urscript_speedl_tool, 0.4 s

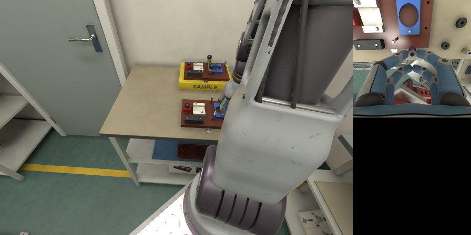R 212 428 421, 1 100 1, 100 -1 -7, 13, tips 18 -14 146, 18 15 146, -18 7 144, -18 -7 144. Base. Camera 543, 0 74 67, 100 0 0

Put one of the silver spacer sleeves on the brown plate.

speedl(in_tool([0.033, -0.089, 0.002, 0.00, 0.00, 0.00]), a=5)
rq_move(254)
set_thumb([0.000, 0.000, 0.000])
set_index([0.000, 0.000, 0.000])
set_middle([0.000, 0.000, 0.000])
set_ring([0.000, 0.000, 0.000])
set_base([0.000, 0.000, 0.000])
